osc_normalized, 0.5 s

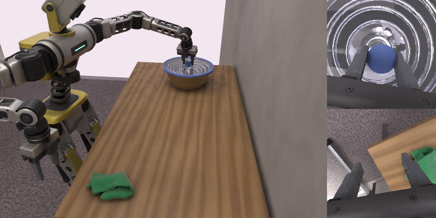R 233 -447 158, 0 0 -100, 4 100 0, 64. L 449 592 136, 3 37 -93, 100 -9 0, 42. Base. Camera 771 -956 767, -25 82 -52, 96 29 0

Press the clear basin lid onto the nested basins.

[0.000, 0.000, 0.000, 0.000, 0.000, 0.000, -0.16, -0.002, -0.003, -0.006, -0.004, 0.000, 0.001, -0.28, 0.000, 0.000, 0.000]
